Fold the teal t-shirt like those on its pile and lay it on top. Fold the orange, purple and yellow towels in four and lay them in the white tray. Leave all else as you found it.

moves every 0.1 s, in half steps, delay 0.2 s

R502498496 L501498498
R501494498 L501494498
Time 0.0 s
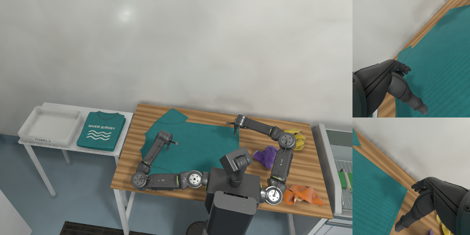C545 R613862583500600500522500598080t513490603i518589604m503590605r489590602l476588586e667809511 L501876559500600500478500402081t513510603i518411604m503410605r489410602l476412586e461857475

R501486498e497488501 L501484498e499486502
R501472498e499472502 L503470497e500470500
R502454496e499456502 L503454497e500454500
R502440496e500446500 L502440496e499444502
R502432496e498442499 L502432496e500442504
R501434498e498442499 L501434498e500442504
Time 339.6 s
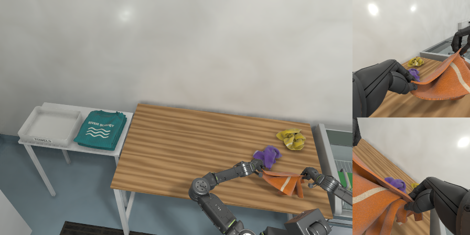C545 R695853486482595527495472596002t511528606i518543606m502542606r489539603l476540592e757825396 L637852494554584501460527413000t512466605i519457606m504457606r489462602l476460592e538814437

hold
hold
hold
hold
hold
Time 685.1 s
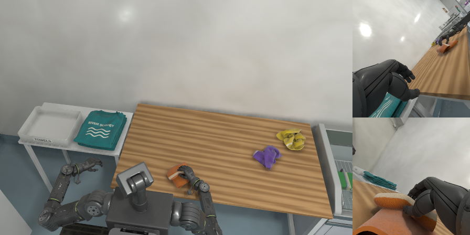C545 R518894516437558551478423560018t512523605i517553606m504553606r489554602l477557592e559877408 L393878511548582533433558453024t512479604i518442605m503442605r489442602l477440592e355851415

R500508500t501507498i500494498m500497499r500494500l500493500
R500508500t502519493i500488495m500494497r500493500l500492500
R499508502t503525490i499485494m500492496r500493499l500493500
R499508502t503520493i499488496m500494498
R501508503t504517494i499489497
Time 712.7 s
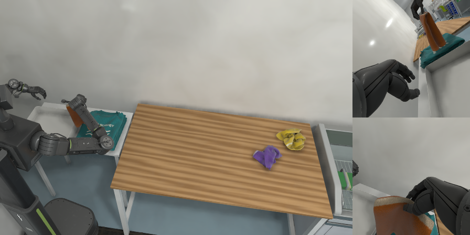C545 R350828602464589528523479595009t513525605i518547606m503546606r490541602l477542592e409835518 L271857644534594506407534485024t512479604i518442605m503442605r489442602l477440592e206829573

hold
hold
hold
hold
hold
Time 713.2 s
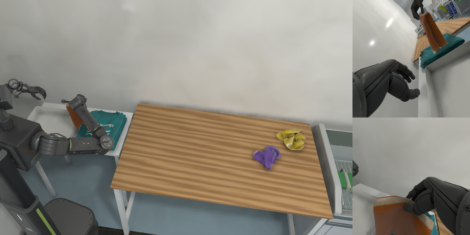C545 R350828602464589528523479595009t513525605i518547606m503546606r490541602l477542592e409835518 L271857644534594506407534485024t512479604i518442605m503442605r489442602l477440592e206829573

R502500496
hold
hold
hold
hold
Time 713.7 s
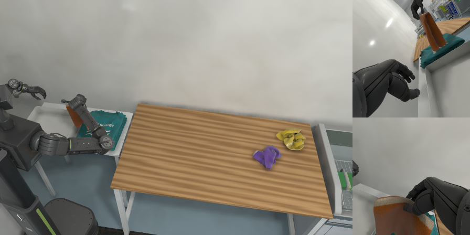C545 R350828602464589528523479595009t513525605i518547606m503546606r490541602l477542592e409835518 L271857644534594506407534485024t512479604i518442605m503442605r489442602l477440592e206829573

hold
hold
hold
hold
R487504521500498500500e479482550
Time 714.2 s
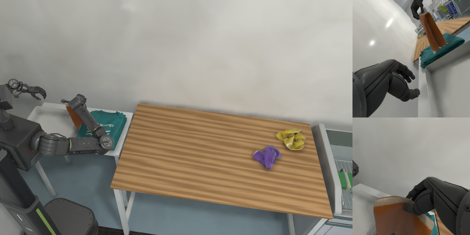C545 R350828602464589528523479595009t513525605i518547606m503546606r490541602l477542592e409834518 L271857644534594506407534485024t512479604i518442605m503442605r489442602l477440592e206829573

R472504547502496501500e478466569
R459504567e473450586 L502500496
R453504576503496499500e466446592 L502500496
R453504576503496499500e453456591
R451504575503496499500
R451504575502496501500
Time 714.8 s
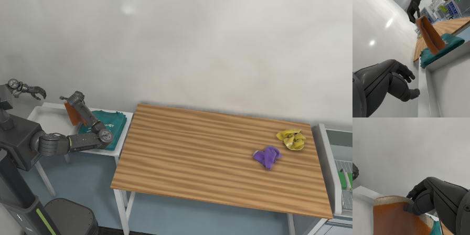C545 R344828611463589528521479596009t513525605i518547606m503546606r490541602l477542592e408828526 L271857644534594506407534485024t512479604i518442605m503442605r489442602l477440592e206829573

R451504577502496501500
R451504577504496502500
R451504577504496500500
R451504577504496500500
R451504577503494499500
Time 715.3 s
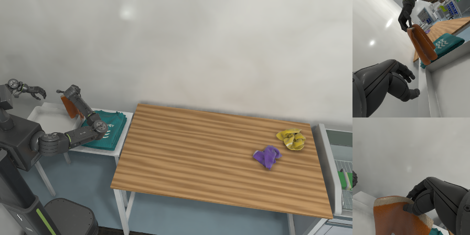C545 R334829628462589527518478596009t513525605i518547606m503546606r490541602l477542592e398825539 L271857643534594506407534485024t512479604i518442605m503442605r489442602l477440592e206829573

R449502576
R451504575504496502500
R458510565
R468516556
R474520548e421472539
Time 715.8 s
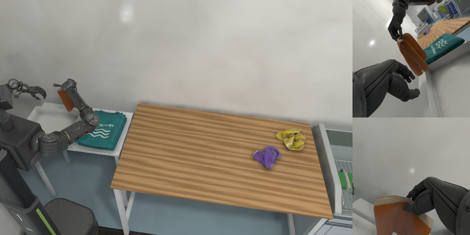C545 R323830644462588527514477596009t513525605i518547606m503546606r490540602l477542592e384821550 L271857643534594506407534485024t512479604i518442605m503442605r489442602l477440592e206829573

R477522545e426464536
R478524543e427458535
R480524544500500500500e420452536
R480524544e413450533
R481524540e407452531
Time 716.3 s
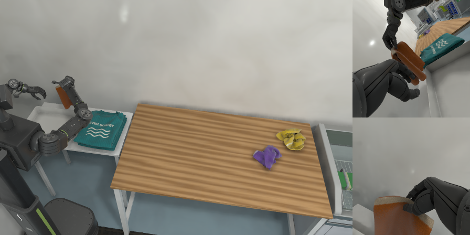C545 R316833655461588527514476596009t513525605i518547606m503546606r490540602l477542592e374817556 L271857643534594506407534485024t512479604i518442605m503442605r489442602l477440592e206829573

R487530525e422466522
R495540511e438480513
R502548501e449492509
R504550495e456492508
R505552493e454498507
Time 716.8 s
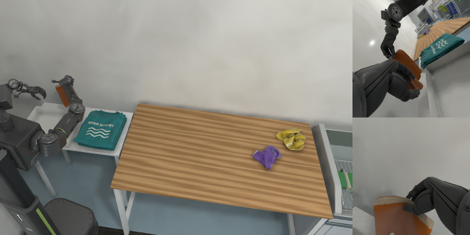C545 R313840663461588527513477596009t513525605i518547606m503546606r490540602l477542592e365810560 L271857643534594506407534485024t512479604i518442605m503442605r489442602l477440592e206829572

R504550491e455504505
R501540481504500500500
R498528469507500499500
R498516469507500499500
hold
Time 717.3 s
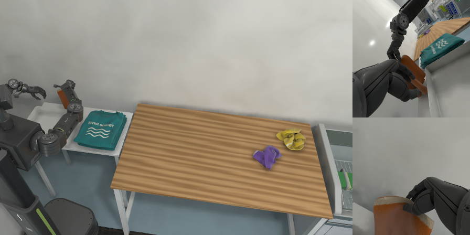C545 R313850664461588528514476596009t513525605i518547606m503546606r490540602l477542592e364811560 L271857643534594506407534485024t512479604i518442605m503442605r489442602l477440592e206829572

hold
hold
hold
R503500493
hold
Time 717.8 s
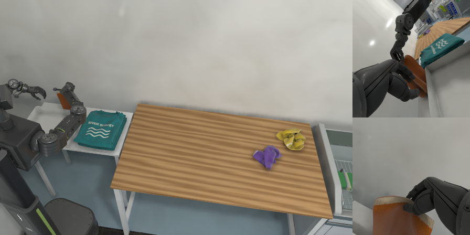C545 R312852661462587530514473595009t513525605i518547606m503546606r490541602l477542592e368814558 L271857643534594506407534485024t512479604i518442605m503442605r489442602l477440592e206829572

hold
R504500491
hold
hold
R503498493
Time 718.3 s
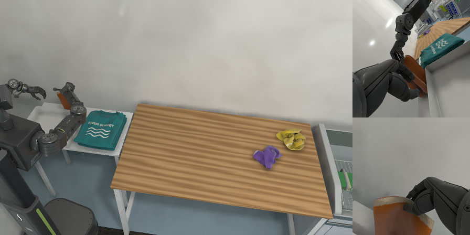C545 R312852661462587530513473595009t513525605i518547606m503546606r490541602l477542592e368814558 L271857643534594506407534485024t512479604i518442605m503442605r489442602l477440592e206829572

hold
hold
R501500492
R500506480504500500500
R499510467509500499500
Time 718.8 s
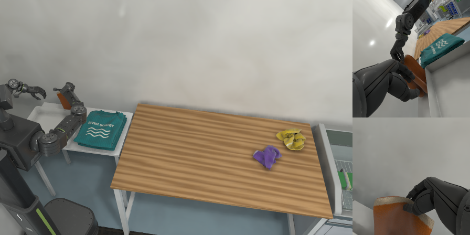C545 R312852660462587530513473595009t513525605i518547606m503546606r490541602l477542592e368814558 L271857643534594506407534485024t512479604i518442605m503442605r489442602l477440592e206829572

R496514457512500498500
R496516453512500498500
R494516452512500498500e502528490
R497516451513500499500e502530490
R497516451513500499500
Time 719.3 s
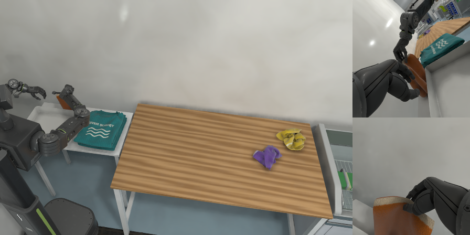C545 R312853655463586535513468594009t513525605i518547606m503546606r490541602l477542592e374818556 L271857643534594506407534485024t512479604i518442605m503442605r489442602l477440592e206829572

R496514453513500499500
R496516453511500500500
R495518455511498500500
R495520455509498499500
R495520455510500498500
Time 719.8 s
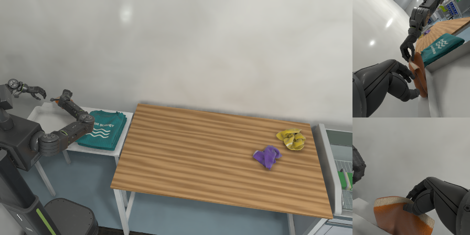C545 R311856647464583543513459590009t513526605i518548606m503546606r490541602l477542592e379825550 L271857643534594506407534485024t512479604i518442605m503442605r489442602l477440592e206829572

R495520455510500498500
R495520455511500500500
R497520455511500500500e486530488
R497520455511500500500e486528488
R495520455512500498500
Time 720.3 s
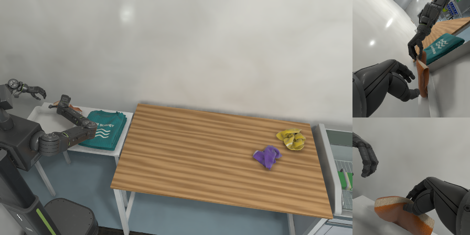C545 R309860638465580548512453587009t513526605i518548606m503546606r490541602l477542592e382833545 L271857643534594506407534485024t512479604i518442605m503442605r489442602l477440592e206829573

R497520455510500498500
R495520455510500498500
R496522457509500499500
R497524460509500499500
R496526462
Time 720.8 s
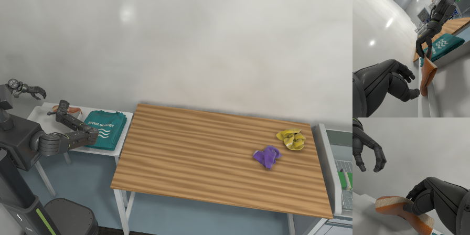C545 R308864630465577554512447584008t513526605i518548606m503546606r490541602l477542592e384840539 L271857643534594506407534485024t512479604i518442605m503442605r489442602l477440592e206829573

R498528464506500500500
R497530466506500500500e479522493
R497530466e479520493
R497532466504500500500
R499532467504500500500
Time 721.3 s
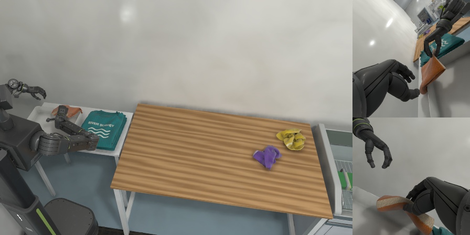C545 R307869623466574558512442581008t513526605i518548606m503546606r490541602l477542592e384846533 L271857643534594506407534485024t512479604i518442605m503442605r489442602l477440592e206829573

R499532467505500498500
R497530466504500500500
R497528466504500500500
R499520476
R500512485
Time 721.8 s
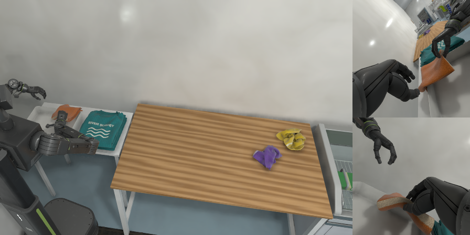C545 R306875617466572560511440579008t513526605i518547606m503546606r490541602l477542592e384850528 L271857643534594506407534485024t512479604i518442605m503442605r489442602l477440592e206829573

hold
hold
hold
hold
hold
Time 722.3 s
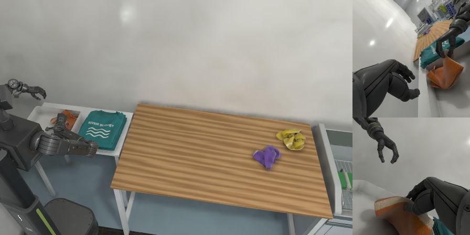C545 R306877614466572561511439578008t513526605i518548606m503547606r490541602l477542592e384852526 L271857643534594506407534485024t512479604i518442605m503442605r489442602l477440592e206829573

hold
R503502499
hold
hold
hold
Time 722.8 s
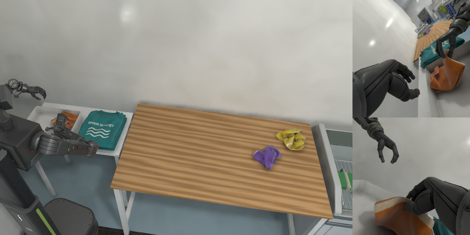C545 R306877614466572561511439578008t513526605i518548606m503547606r490541602l477542592e384852526 L271857643534594506407534485024t512479604i518442605m503442605r489442602l477440592e206829573

hold
hold
hold
hold
hold
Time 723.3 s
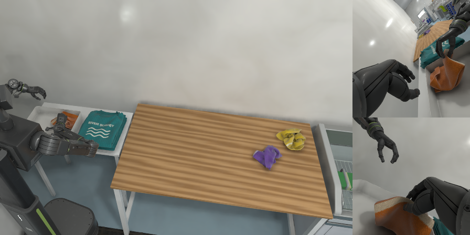C545 R306877614466572561511439578008t513526605i518548606m503547606r490541602l477542592e384852526 L271857643534594506407534485024t512479604i518442605m503442605r489442602l477440592e206829573

R501506487
R498510478498500499500
R498512469497500501500e485504505
R499512467496500500500
R499514467496500500500
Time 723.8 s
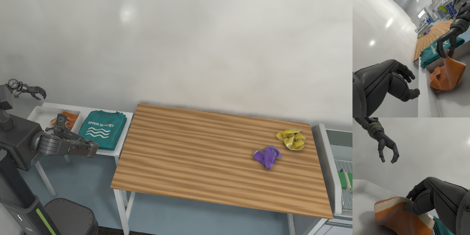C545 R306878613466572561511439578008t513526605i518547606m503547606r490541602l477542592e384853525 L271857643534594506407534485024t512479604i518442605m503442605r489442602l477440592e206829573

R497514466496500500500
R497514466496500500500
R497512466495500502500
R497512466495500502500
R498514469495500502500
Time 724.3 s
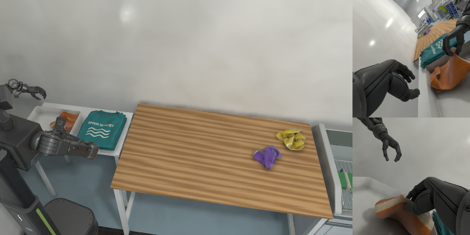C545 R305880607466574558511442580008t513526605i518547606m503546606r490541602l477542592e385854522 L271857643534594506407534485024t512479604i518442605m503442605r489442602l477440592e206829573

R499518471493500501500
R500522478493500501500
R499524482491500501500
R500526485491500501500
R500526485491500501500e479504515
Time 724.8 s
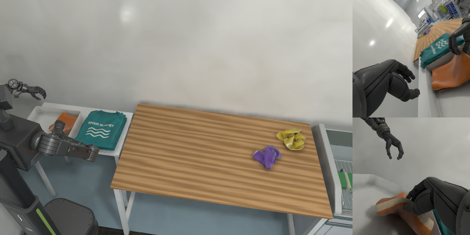C545 R304883601465576555512445583008t513526605i518547606m503546606r490541602l477542592e385855519 L271857643534594506407534485024t512479604i518442605m503442605r489442602l477440592e206829573

R500526485491500501500
R500526485491500501500
R500526485490500502500
R500526489490500502500
R502524494
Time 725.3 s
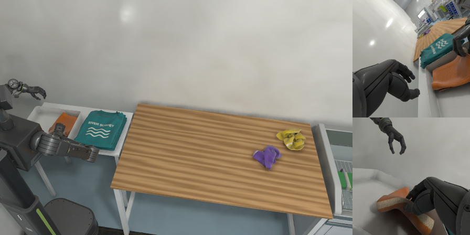C545 R303888598465579550512451586008t513525605i518547605m503546606r490541602l477542592e385856518 L271857643534594506407534485024t512479604i518442605m503442605r489442602l477440592e206829573

R503524499493500501500
R503524499493500501500
R503524499491500501500
R503522499491500501500
hold
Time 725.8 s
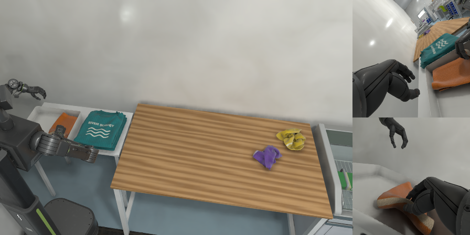C545 R303893597464581546513456589008t513525605i518547605m503546606r490541602l477542592e384857518 L271856643534594506407534485024t512479604i518442605m503442605r489442602l477440592e206829573

hold
R503504499
hold
hold
hold
Rt500503499i500499500m500501500r500502500l500501500
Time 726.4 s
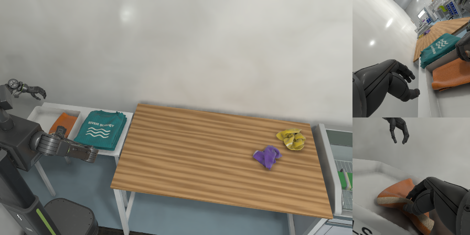C545 R303896598464583542513459590008t513525605i518547605m503546606r490541602l477542592e384857518 L271857643534594506407534485024t512479604i518442605m503442605r489442602l477440592e206829573

R502500496499500502500t500498499i500506500m500507500r499510501l499507501
R502500494t500492499i500514500m500510499r499520502l499518501
R502500494497500501500t500490499i500514499m500513499r500521500l500519500
R502500494i500512500m500512500l501513499
R502498494i500506500
R500498494497500501500l501505499
hold
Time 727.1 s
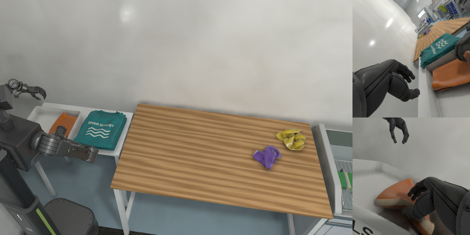C545 R303896597463583541513461591031t513517604i518561605m503559605r489562603l476561593e384857518 L271856643534594506407534485024t512479604i518442605m503442605r489442602l477440592e206829573

R500500494497500501500e482496523
R502500494e484496522
R502494494497500501500e484496522
R500488494
R501482492
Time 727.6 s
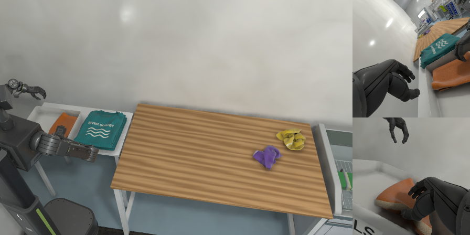C545 R303895596463584540513462592036t513515604i518563605m503563605r489564602l477565592e385856519 L271856643534594506407534485024t512479604i518442605m503442605r489442602l477440592e206829573

R501480492498500499500
R501480492
R501480492
R501480492497500501500
R501480492
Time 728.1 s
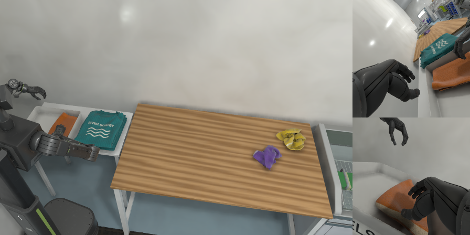C545 R303892596463584539513463592036t513515604i518563605m503563605r489564602l477565592e386855520 L271856643534594506407534485024t512479604i518442605m503442605r489442602l477440592e206829573

R501480492
R501480492497500501500
R500480494
R500478494
R503470497498500499500e487488531
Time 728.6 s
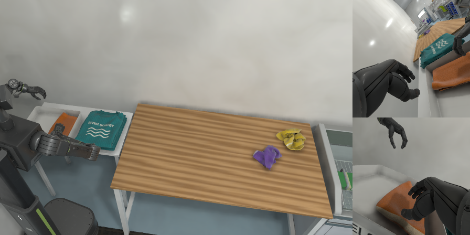C545 R303887594463585538514465593036t513515604i518563605m503563605r489564602l477565592e387854520 L271857643534594506407534485024t512479604i518442605m503442605r489442602l477440592e206829573

R506460502
R507454505497500501500
R508450508497500501500
R508450508
R508448508497498501500
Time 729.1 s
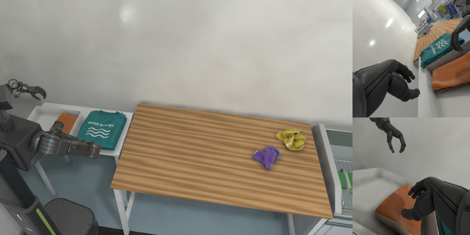C545 R303881594463585536514466593036t513515604i518563605m503563605r489564602l477565592e389851523 L271857643534594506407534485024t512479604i518442605m503442605r489442602l477440592e206829573

R508448508e487476542
R506450507497500501500
R505464504
hold
hold
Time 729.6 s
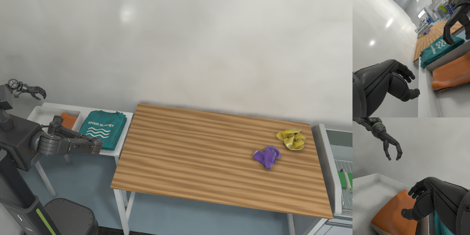C545 R304870596462586534513468594036t513515604i518563605m503563605r489564602l477565592e391847527 L271857643534594506407534485024t512479604i518442605m503442605r489442602l477440592e206829573

hold
hold
hold
B499496498
B497485492
B493469483
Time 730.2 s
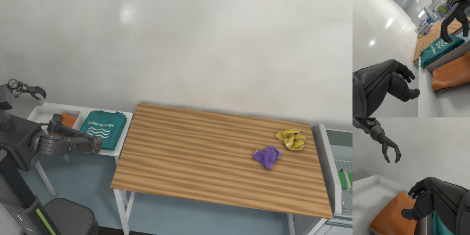C545 R305867597462586534514469594036t513515604i518563605m503563605r489564602l477565592e391846528 L271857643534594506407534485024t512479604i518442605m503442605r489442602l477440592e206829573

B489455475
B485447470
B486447471
B489453475
B493463482
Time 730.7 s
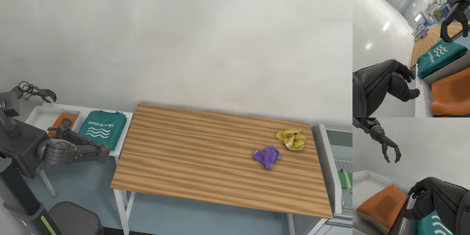C545 R327867585464586537520468593036t513515604i518563605m503563605r489564602l477565592e408845511 L297856633534594504406534492024t512479604i518442605m503442605r489442602l477440592e228830569

B496478489
R481500499499500497500 B498493496
B495495501
B488487504
B481475506
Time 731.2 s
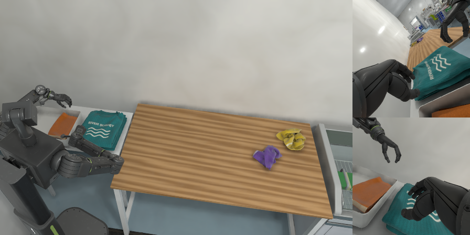C545 R348867573467586539526469591036t513515604i518563605m503563605r489564602l477565592e421846496 L321856623534594502406534498024t512479604i518442605m503442605r489442602l477440592e246829562

B475465508
B469457509
B465452510
B464449511
B463448512
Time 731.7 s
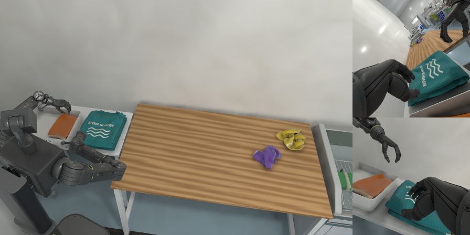C545 R353867557466586538524469592036t513515604i518563605m503563605r489564602l477565592e429846481 L325856606534594502406534495024t512479604i518442605m503442605r489442602l477440592e251829543

B464449512
B466453511
B470458509
B474464507
B480473506
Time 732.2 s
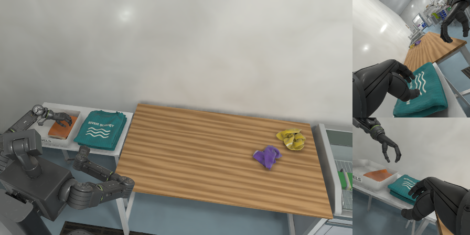C545 R364867528464586536519469593036t513515604i518563605m503563605r489564602l477565592e443846456 L334856576534594504406534491024t512479604i518442605m503442605r489442602l477440592e263829510

B487483504
B495493502
B500497501
B502495500
B503489500
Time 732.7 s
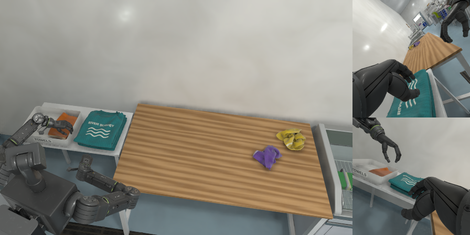C545 R370867514463586536518469593036t513515604i518563605m503563605r489564602l477565592e450846444 L339856561534594505406534489024t512479604i518442605m503442605r489442602l477440592e270829494

B504484501
B504479502
B505474502
B506470501
B508467502
